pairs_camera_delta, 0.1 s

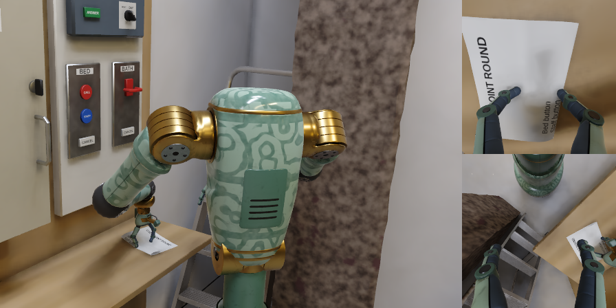R -40 134 1329, -6 96 26, -96 2 -29, 83, tips 0 -50 96, 0 49 97. L -261 264 1407, -5 96 28, -68 17 -71, 41, tips 0 26 96, 0 -26 97. Camera 1445, 6 -96 -26

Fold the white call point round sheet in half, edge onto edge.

R: position x=+0 y=+0 z=+0 | L: position x=+0 y=-1 z=+0 rotation rx=-0.2 ry=+0.2 rz=+0.2 grip=+1 thumb thumb_x=+0 thumb_y=+1 thumb_z=+1 index index_x=+0 index_y=+0 index_z=+0
